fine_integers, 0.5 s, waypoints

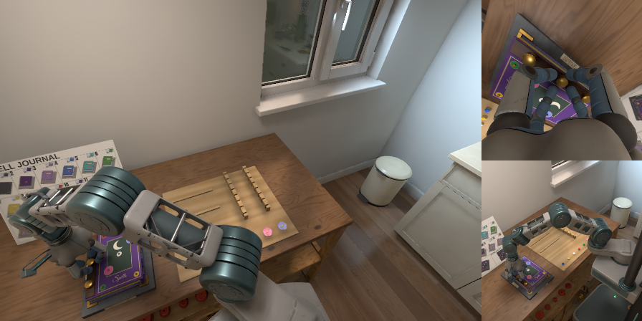R 453 494 80, 0 -1 -100, 100 -5 0, 31, tips 0 -25 158, 24 0 157, 0 25 158, -25 0 157. Base. Camera 18 136 794, 69 -24 -69, -33 -94 0
45265,49362,7996,22748,21633,-101,3110,0,-2485,15758,2437,0,15732,0,2525,15752,-2462,0,15729,0,0,0

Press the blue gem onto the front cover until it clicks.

44227,46047,10752,21318,23053,-61,1701,0,-2001,15609,1881,0,15527,0,1828,15552,-1879,0,15529,-1,1,4
